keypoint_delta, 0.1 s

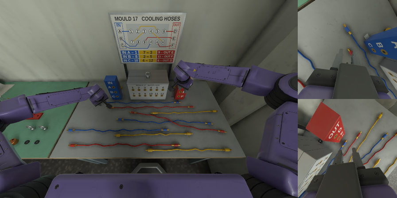R 228 480 456, 31 92 25, 71 -5 -70, 31. L -336 578 420, -25 91 34, 73 -5 68, 29. Base. Head 0 52. Camera 1537, 0 79 62, 100 0 0

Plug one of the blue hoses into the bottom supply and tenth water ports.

R499550515513498499498503487 L481516530481499494497501481 B500500500 E501499
